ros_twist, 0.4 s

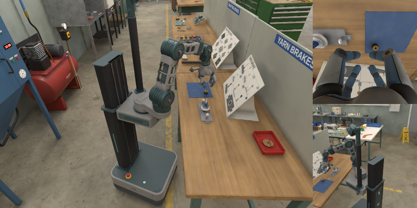R 413 300 127, 17 12 -98, 39 90 18, 41, tips 0 -30 158, 30 0 158, 0 30 157, -30 0 157. Base. Camera 561 -870 827, -34 72 -61, 92 40 -4

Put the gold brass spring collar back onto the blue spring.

twist: {linear: {x: -0.021, y: 0.113, z: -0.121}, angular: {x: -0.27, y: 0.36, z: -0.02}}
gripper: {position: 0.041}
thumb: {thumb_x: 0.000, thumb_y: 0.000, thumb_z: 0.000}
index: {index_x: 0.000, index_y: 0.000, index_z: 0.000}
middle: {middle_x: 0.000, middle_y: 0.000, middle_z: 0.000}
ring: {ring_x: 0.000, ring_y: 0.000, ring_z: 0.000}
cmd_vel: {linear: {x: 0.000, y: 0.000}, angular: {z: 0.000}}
